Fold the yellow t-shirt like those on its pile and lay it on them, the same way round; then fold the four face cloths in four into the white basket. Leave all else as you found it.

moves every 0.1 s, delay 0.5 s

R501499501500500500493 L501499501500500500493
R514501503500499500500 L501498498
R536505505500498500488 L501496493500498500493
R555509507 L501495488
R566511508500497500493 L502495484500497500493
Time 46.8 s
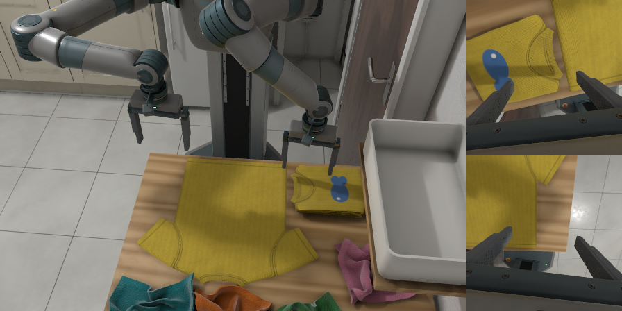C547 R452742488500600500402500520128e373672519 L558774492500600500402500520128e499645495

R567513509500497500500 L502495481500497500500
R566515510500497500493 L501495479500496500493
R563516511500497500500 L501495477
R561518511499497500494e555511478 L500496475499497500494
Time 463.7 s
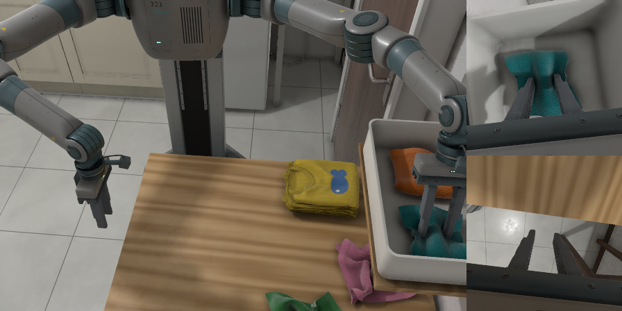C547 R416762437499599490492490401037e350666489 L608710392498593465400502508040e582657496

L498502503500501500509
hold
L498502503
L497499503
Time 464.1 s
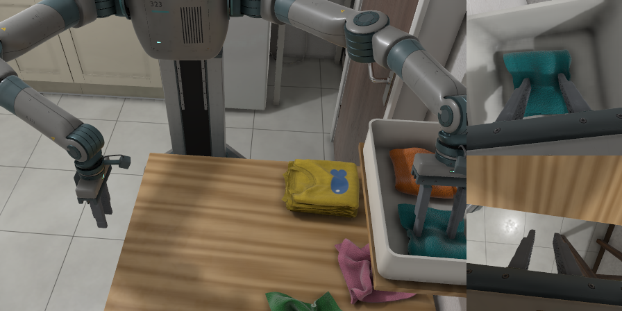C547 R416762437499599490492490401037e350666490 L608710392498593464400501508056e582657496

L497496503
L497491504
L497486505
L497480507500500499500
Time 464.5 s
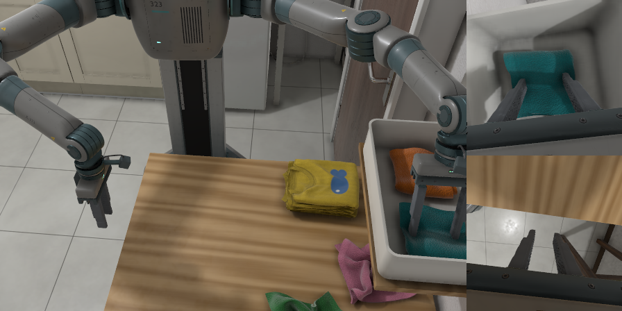C547 R416762437499599490492490401037e350666490 L607710392498593464400501509073e583657497

L497476508
L497470509500500498500e494484500
L498468509e491483499
L498475508
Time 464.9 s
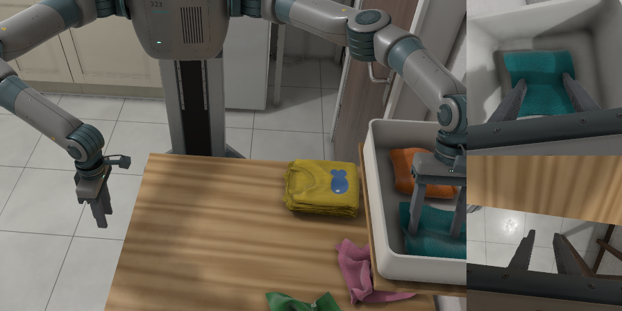C547 R416762437499599490492490401037e350666490 L607710392498593464400501509074e583657497

L498485506
hold
hold
L498499502
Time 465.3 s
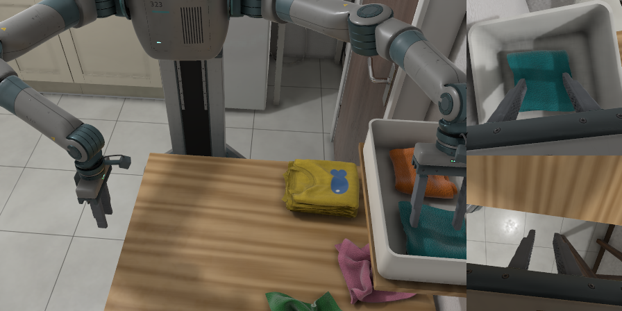C547 R416762437499599490492490401037e350666490 L607703393499593465400502509074e583653499

hold
hold
hold
L498499502
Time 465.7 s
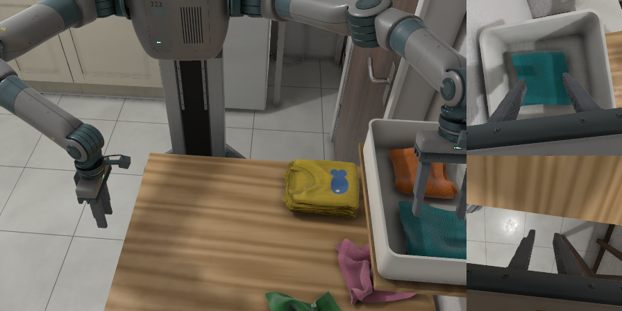C547 R416762437499599490492490401037e350666490 L607697395500594465400503509074e583649499

hold
hold
L498498502
hold
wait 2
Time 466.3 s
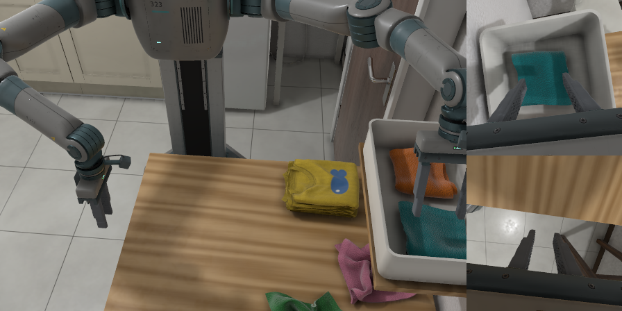C547 R416762437499599490492490401037e350666490 L607697394500594465400503509074e583649499

L497485507500500498494
L495473511500500497488
L491465514500500495500
L486466515500500495494
L478472515502502495500
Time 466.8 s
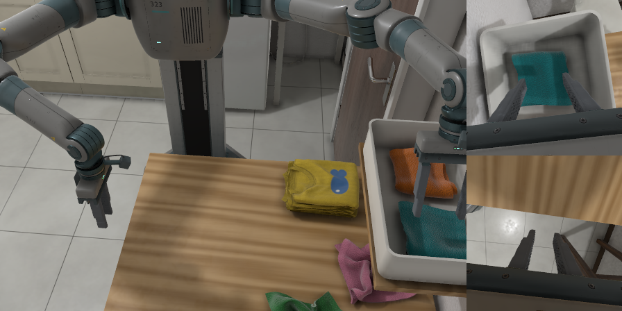C547 R416762437499599490492490401037e350666490 L607697394499594465400503509074e582649499

L469479515504505495494
L457485515505507495500e494483504
L450489516505508495500e494483504
L460493513504506496500
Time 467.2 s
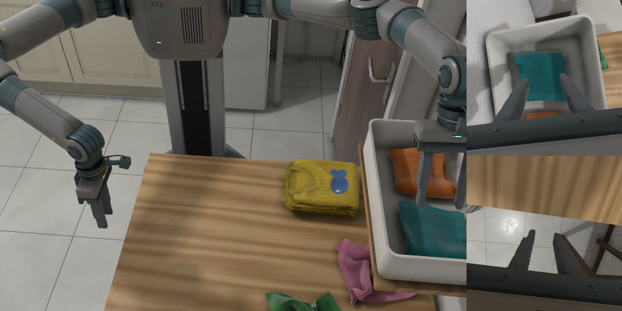C547 R416762437499599490492490401037e350666490 L605690397503594465401506509056e584645502

L476495509
hold
hold
hold
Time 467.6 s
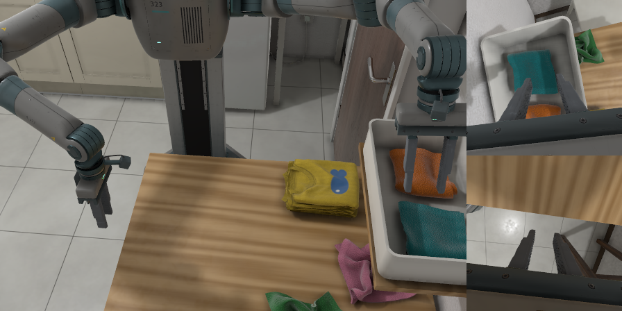C547 R416762437499599490492490401037e350666490 L595683401506595468402512515050e585639505

hold
hold
hold
hold
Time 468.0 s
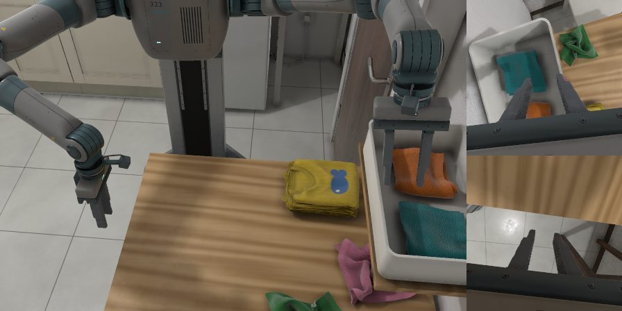C547 R416762437499599490492490401037e350666490 L587682403508595470403514519050e584635507

L500499501
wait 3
L482501505500503500497
L466503508501506500495
L453506511501509499500
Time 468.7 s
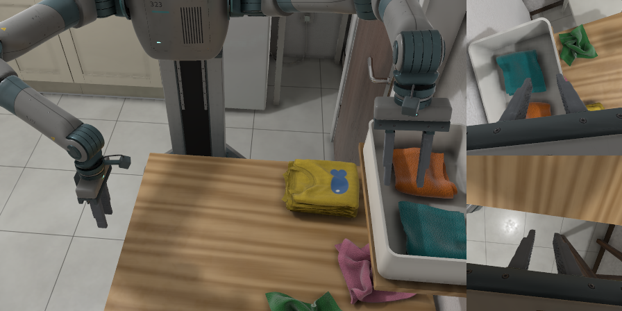C547 R416762437499599490492490401037e350666490 L587682403508595471403514519050e584636507

L449508512502510499497e497497499
L448511513502510499500e496497498
L449513513502510500500e494498496
L449516513502511500500e495502495
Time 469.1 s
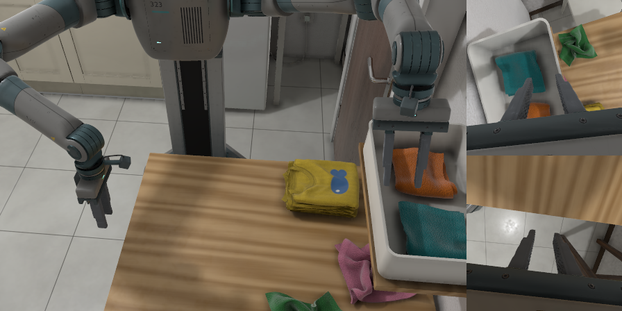C547 R416762437499599490492490401037e350666490 L585682403507595471403514520045e584636507

L449518514502513501497e495504494
L448522516502514501500e496505493
L448526517502514501500
L449529518502514501500
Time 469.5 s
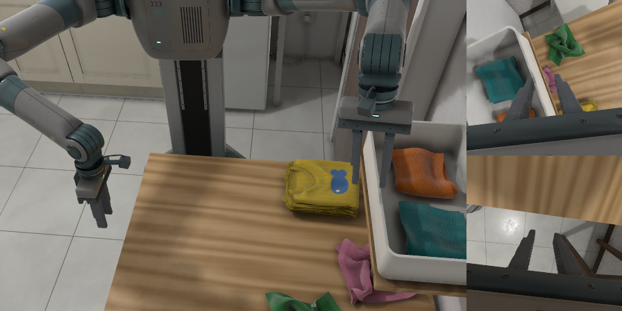C547 R416762437499599490492490401037e350666490 L569685406505596472406514531042e585634508

L452532517502513501497
L458534515502513501500
L465535512501514500500e495514489
R500499501 L473538507500516498500e494515488
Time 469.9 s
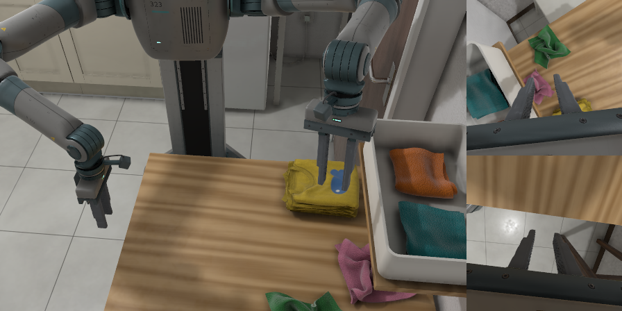C547 R416762437499599490492490401037e350666490 L553692410501596473411514544039e584635507

L478540503499519496500e492515487
L481544499499521494500
L482546494498522492497
L483550490497522492500
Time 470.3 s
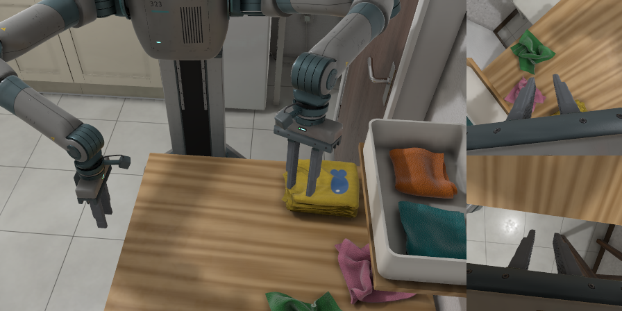C547 R416762437499599490492490401037e350666489 L538703414497597475419512557036e584638505

L484552487497522492500e483525479
L486553486497522492500e482526479
L487553485497521492497e480527479
L489552485497521492500e481530480
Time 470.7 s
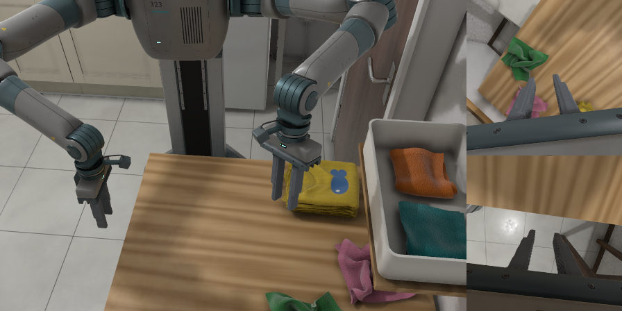C547 R416762437499599490492490401037e350666489 L531716415497597475433516573036e582642502

L491550485497521492500e481528482
L496548485497520491500
L499546486498519490500
L504544486498518490500
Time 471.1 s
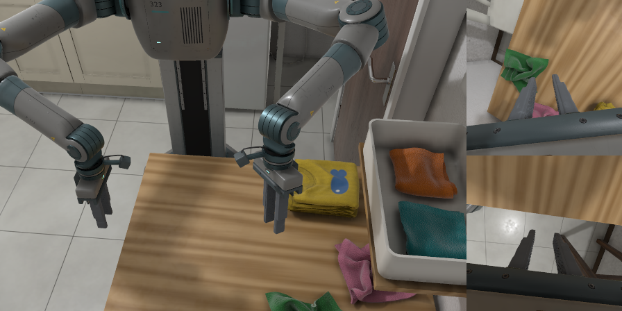C547 R416762437499599490492490401037e350666489 L526733410499596474455523586030e578649496

L507543485498518490500
L512542484498517490500
L513540485498516491500e484527489
L510528489498511493500
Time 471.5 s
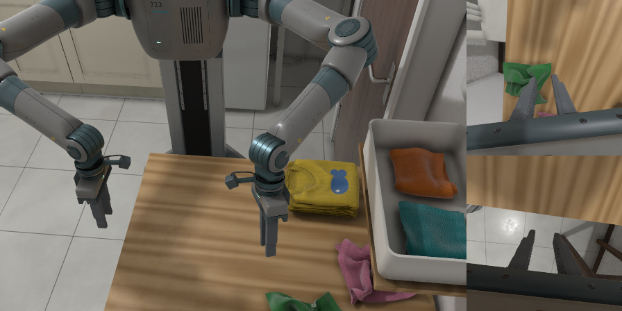C547 R416762437499599490492490401037e350666489 L523750405502596471478529593030e572658490

hold
hold
hold
hold
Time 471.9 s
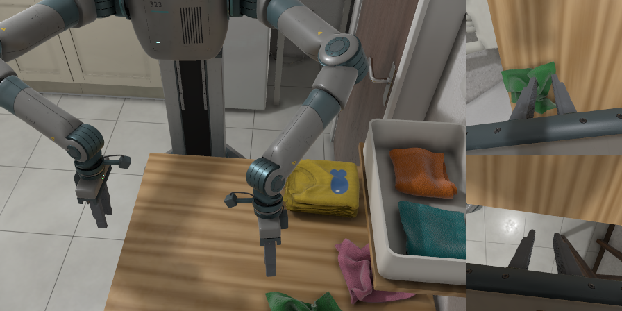C547 R416762437499599490492490401037e350666490 L526764400507595469501531595030e567667486

L500499501
hold
hold
L501499501
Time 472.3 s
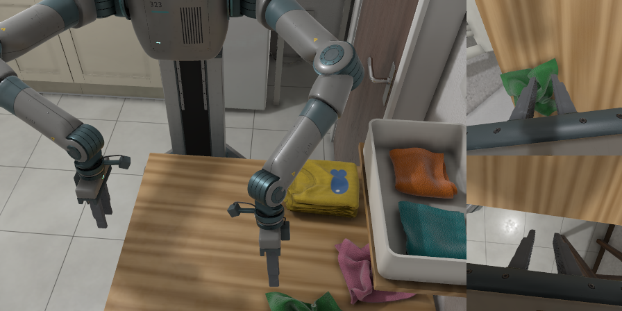C547 R416762437499599490492490401037e350666490 L528770397509594467509532594030e565671484

L502499500
hold
hold
L500499501
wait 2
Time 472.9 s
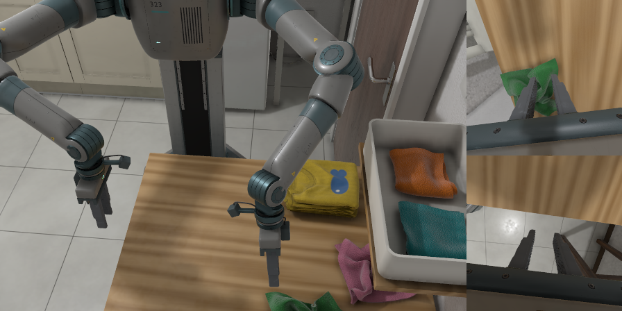C547 R416762437499599490492490401037e350666490 L528770397509594467509532594030e565671484

L503514494
L506528487
L508538484
L507537485
L505530489
L503524493
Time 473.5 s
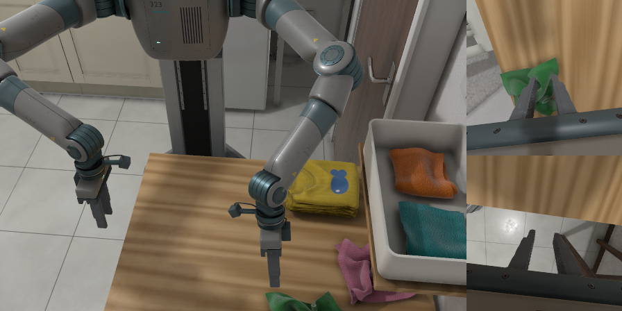C547 R416762437499599490492490401037e350666490 L528770397509594467509532594030e565671484

L502519497
L502516498
L501513499e490511498
L499509500
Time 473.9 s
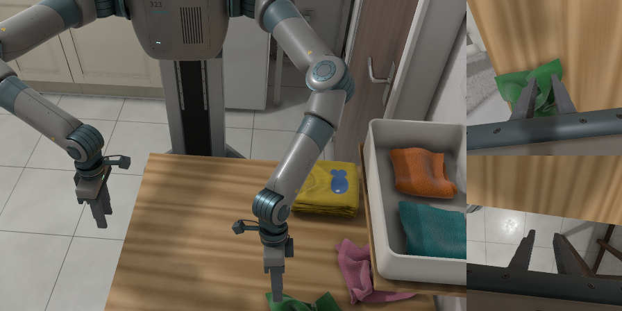C547 R416762437499599490492490401037e350666490 L531782392509594467509532594030e561680483

L494505502
L488502505
L481502508500501501500
L475501511500501502500
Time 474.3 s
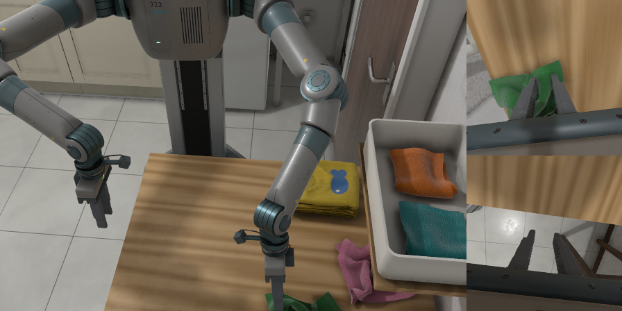C547 R416762437499599490492490401037e350666490 L531789390509594467509532594030e559686482

L469501513
L465501515499500503500
L461501517499500503500e487498495
L459501518499500503500
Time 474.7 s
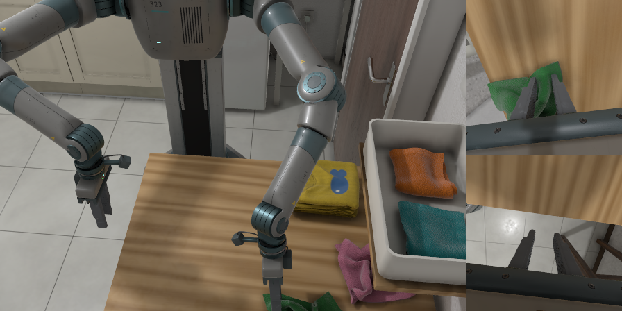C547 R416762437499599490492490401037e350666490 L530790390509594467509532594030e557687481

L457502520500501503500
L457502521500501503500
L456502523500501503500
L455502524500501503500e484499496
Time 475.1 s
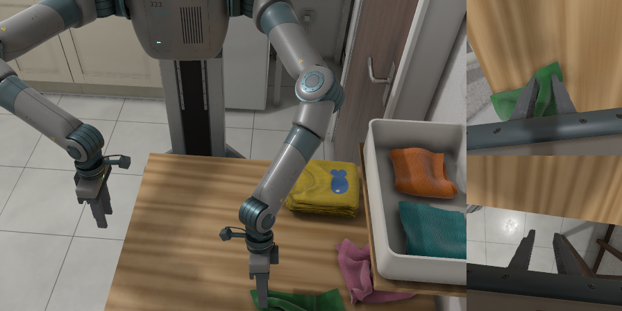C547 R416762437499599490492490401037e350666489 L520790394507594466509533594030e555686481

L454502527500500503500e482499495
L454502529501500503500e480497495
L453502532501500503500
L453502534501501503500
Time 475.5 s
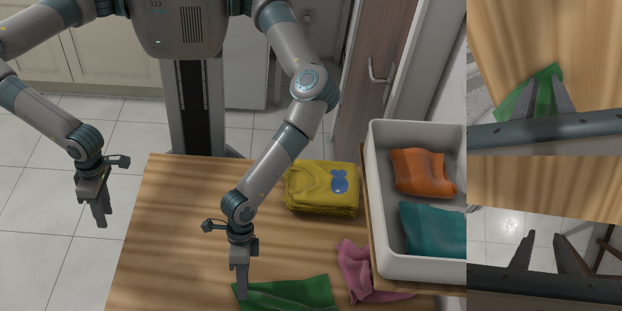C547 R415762437499599490492490401037e350665489 L507790399504594465509534594030e552684479

L455502535500501503500
L456502536500501503500
L459502536
L461502536
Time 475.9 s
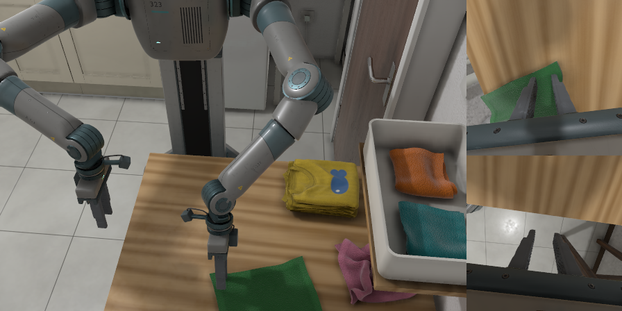C547 R416762437499599490492490401037e350666489 L492790407501594465508534594030e547682478

L463502537e479500497
L465502537
L466502539
L468502539
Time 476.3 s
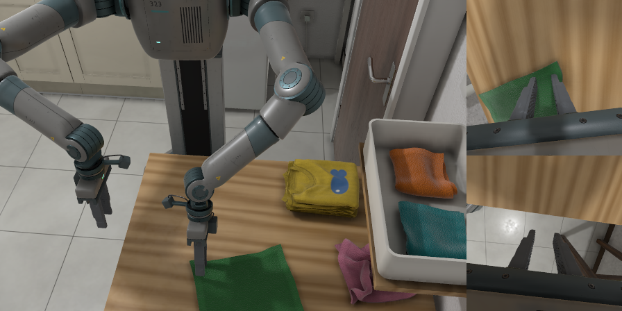C547 R415762437499599490492490401037e350666489 L478790417498594465508535593030e542681477

L470502540
L473502539
L481502530
hold
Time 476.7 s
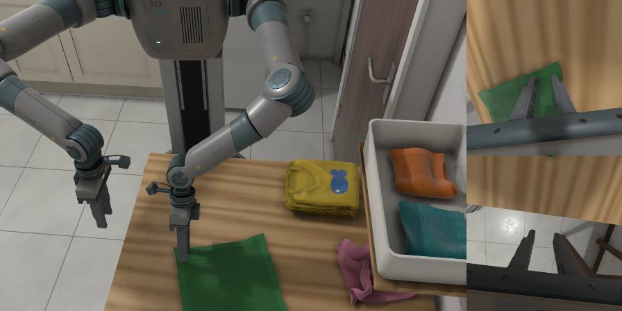C547 R415762437499599490492490401037e350666489 L466790427497594465508535593029e536681476

hold
hold
hold
L500494501501500500500
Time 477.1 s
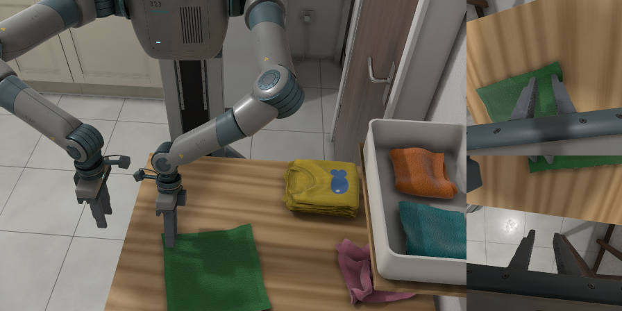C547 R415762437499599490492490401037e350666489 L456790439497594465508535593029e530682475

R501500502e502501499 L501487500502500500503e501490500
R502500502 L503481499503500500500e503486499
R503501503e503502498 L506478499504499500500e507483500
R506502504500498500500e503503498 L516477502506498500500e515483501
R509504505501497500500 L527479507508495500500
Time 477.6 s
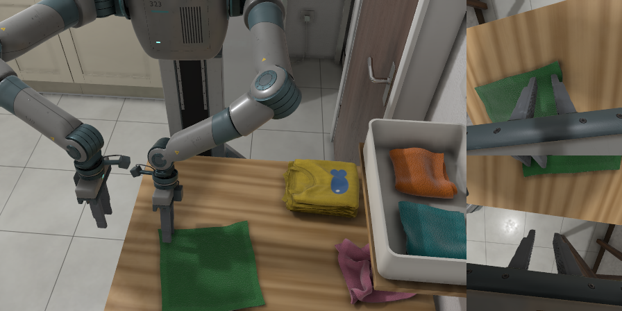C547 R415762437499599490492490401037e350666489 L455790441497594465508535593029e528682475

R514507507502496500500 L544479512509494500500
R519509508502495500500 L558481517510493500504
R524512509502495500500 L566484520510493500500e559484513
R528514510502494500500 L568488520510493500500
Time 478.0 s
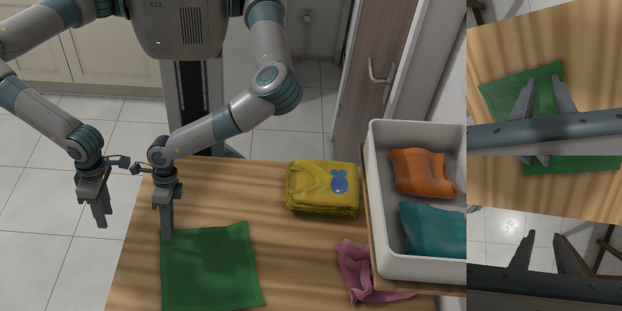C547 R416763437499599490492490401037e350665489 L455786441498595468508532594032e529678475

R532516511502494500500 L564494518510493500500
R536519511503494500500 L559499515509494500500
R542523512503493500500e536518484 L554506514508494500500
R548526512503493500500e543520483 L551511512508495500500
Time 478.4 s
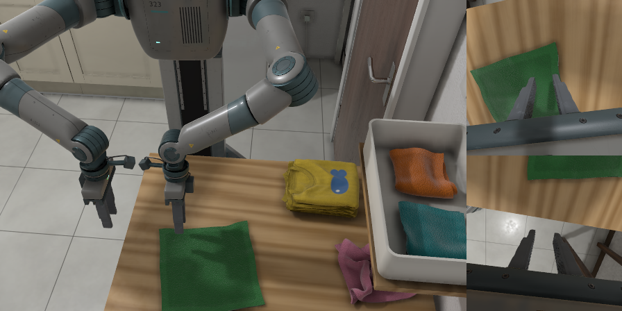C547 R419765439500600491496491400037e352667488 L467779444499597477502523597036e540672476

R555530514503493500500e549523483 L549516511508495500500
R557531514502493500500e551527485 L546518509507495500500
R543523511e538520490 L533514506
R524512507
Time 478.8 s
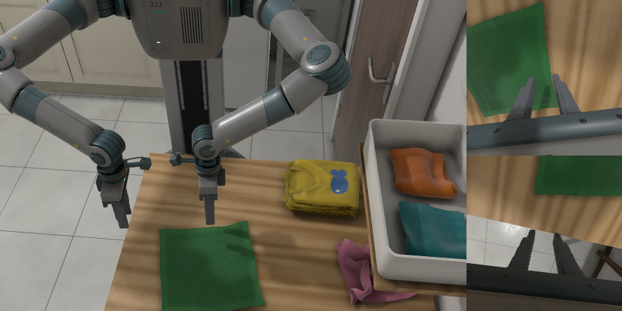C547 R429770442500600494503494400037e359671484 L488777450500599487495513599036e559669482

R508504503500499499500
hold
hold
L500499501501500500500
